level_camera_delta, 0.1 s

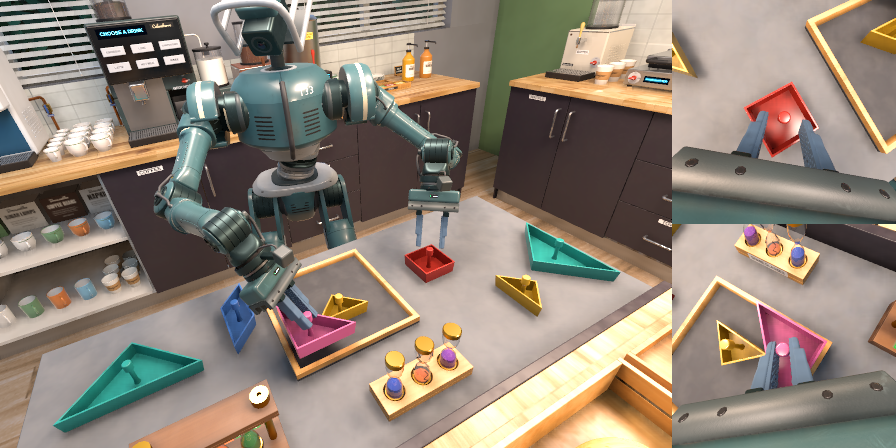R -91 474 435, 54 82 -18, -34 1 -94, 15. L 181 493 661, -13 86 -49, -97 0 26, 40. Base. Camera 561, -4 54 84, 100 8 0

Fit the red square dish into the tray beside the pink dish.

R500516500500500500485 L498510495500500500500 B500500500
